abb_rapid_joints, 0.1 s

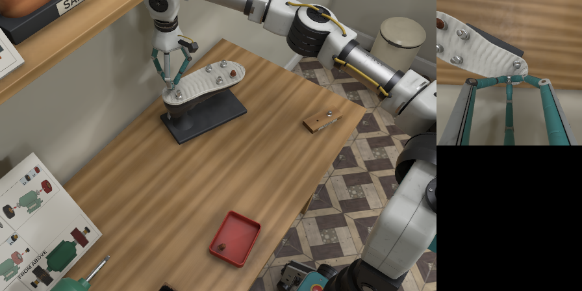R joints 101 9 -87 33 -90 98 138, 737 -60 187, -1 0 -100, 40 92 0, 9, tips 0 -11 199, 10 5 199, -9 6 199. Torso joints 297. Base. Camera 113 537 1071, 35 -47 -81, -78 -63 3
MoveAbsJ [101.4,9.3,-86.7,33.4,-90.2,98.2,137.8], vmax, fine, tool0;
g_MoveTo 8.7;
Set_thumb [0.0,-10.5,199.2];
Set_index [9.5,5.2,199.2];
Set_middle [-9.2,5.7,199.1];
Set_torso [296.6];
Set_base [0.0,0.0,0.0];

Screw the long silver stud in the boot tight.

MoveAbsJ [101.4,9.4,-86.6,33.5,-90.1,98.2,149.4], vmax, fine, tool0;
g_MoveTo 0.0;
Set_thumb [0.0,-1.2,196.2];
Set_index [-2.9,-0.6,194.2];
Set_middle [0.8,-1.8,195.0];
